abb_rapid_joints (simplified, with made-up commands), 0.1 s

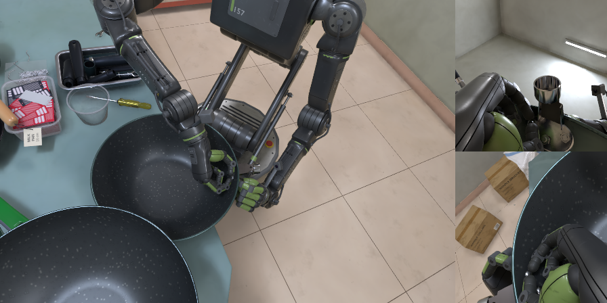R joints 79 12 -97 82 80 -28 90, 487 178 82, -37 78 -51, 91 18 -38, 0, tips 18 35 106, 19 56 108, 7 44 67, -10 41 60, -22 40 54. L joints 11 14 -14 61 2 75 89, 490 179 85, 34 -81 47, -46 -58 -68, 0, tips 18 -36 106, 19 -57 108, 7 -44 74, -10 -41 67, -21 -40 60. Torso joints 276. Camera 849 244 750, -53 -15 -83, -48 86 16
T_ROB_R: MoveAbsJ [78.6,12.2,-97.2,81.5,80.2,-28.3,90.1], v10, fine, tool0;
T_ROB_R: g_MoveTo 0.1;
T_ROB_R: Set_thumb [17.8,34.9,105.7];
T_ROB_R: Set_index [19.1,55.8,108.1];
T_ROB_R: Set_middle [6.8,44.2,67.2];
T_ROB_R: Set_ring [-9.9,41.1,60.3];
T_ROB_R: Set_little [-21.6,40.1,54.2];
T_ROB_L: MoveAbsJ [11.4,14.5,-14.0,60.7,2.5,74.8,88.8], v10, fine, tool0;
T_ROB_L: g_MoveTo 0.0;
T_ROB_L: Set_thumb [17.7,-35.9,106.3];
T_ROB_L: Set_index [18.8,-56.6,107.9];
T_ROB_L: Set_middle [6.9,-44.4,74.5];
T_ROB_L: Set_ring [-9.9,-41.0,67.0];
T_ROB_L: Set_little [-21.2,-40.1,60.4];
Set_torso [275.8];

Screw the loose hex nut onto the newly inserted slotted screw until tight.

T_ROB_R: MoveAbsJ [78.7,12.1,-97.2,81.4,80.3,-28.4,90.0], v10, fine, tool0;
T_ROB_R: g_MoveTo 0.0;
T_ROB_R: Set_thumb [18.3,36.9,105.1];
T_ROB_R: Set_index [19.1,53.0,106.3];
T_ROB_R: Set_middle [6.8,44.3,67.2];
T_ROB_R: Set_ring [-9.9,41.2,60.2];
T_ROB_R: Set_little [-21.1,40.1,54.5];
T_ROB_L: MoveAbsJ [11.5,14.4,-14.0,60.8,2.4,74.8,88.8], v10, fine, tool0;
T_ROB_L: Set_thumb [16.2,-39.8,104.2];
T_ROB_L: Set_index [19.2,-53.1,106.4];
T_ROB_L: Set_middle [6.8,-44.4,74.6];
T_ROB_L: Set_ring [-10.0,-41.0,66.2];
T_ROB_L: Set_little [-21.0,-40.1,60.5];
